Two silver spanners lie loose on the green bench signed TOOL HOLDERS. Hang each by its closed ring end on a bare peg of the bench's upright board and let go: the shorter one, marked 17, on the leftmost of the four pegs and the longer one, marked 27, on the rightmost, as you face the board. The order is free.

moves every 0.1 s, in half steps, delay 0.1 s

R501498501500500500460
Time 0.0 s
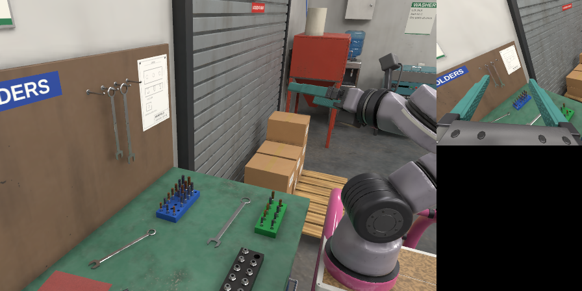C524 R547544413447507584578543546080e674535387

R497506509496502499460
R493520521487502496460
R485538538479504493500
R480554553472506489500
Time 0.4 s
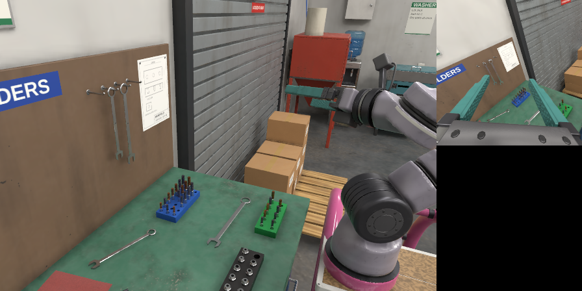C524 R546547416448513584579544542069e673534388

R474566564464510485483
R471574570459512485500
R470578571457512484500
R472580573459510482500
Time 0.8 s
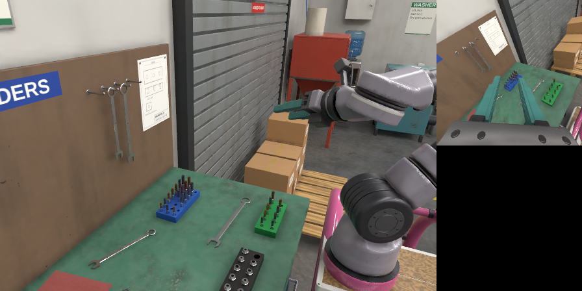C524 R540562430457541580586545523036e664525394

R472580573460512484500
R473582571463512484500
R473582571464512485500
R472582573467514485500e401452513
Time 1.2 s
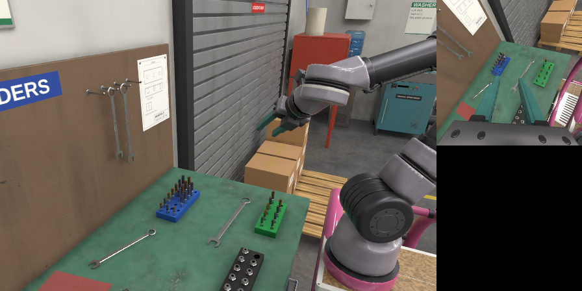C524 R534581446470568567593537503036e649514401

R472584573470514485500e384452510
R472588573470514485500
R472588573474514486500
R473588571477514486500
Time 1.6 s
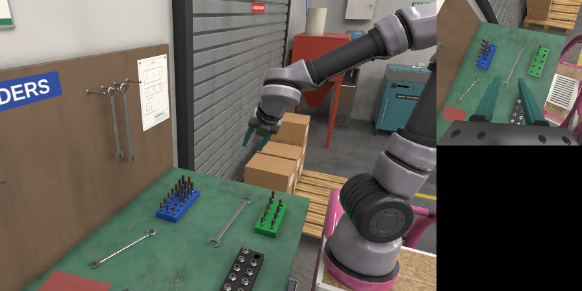C524 R527600462486585551596525485036e624504404

R474590570480514489500
R474590570483514489500
R474592567486514489500
R474594564490514490500
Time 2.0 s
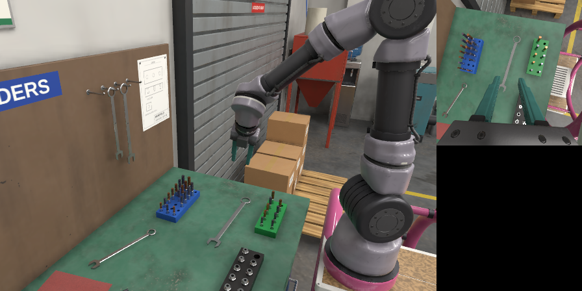C524 R521620477499592539595512472036e588501407

R477598561491516492500e347544541
R481604557493516493500
R485602547494514494500
R489594531497512494500
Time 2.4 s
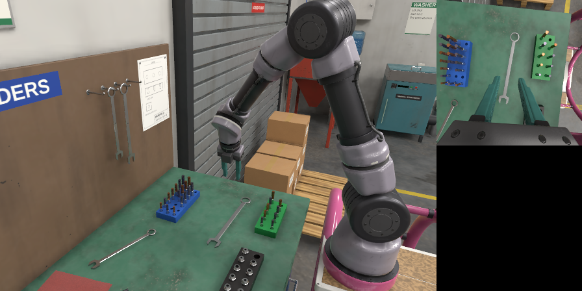C524 R516643490510594532592504460036e553510416

R495576520499510496500
R499554510497508497500
R501530501
R503510500500502500500
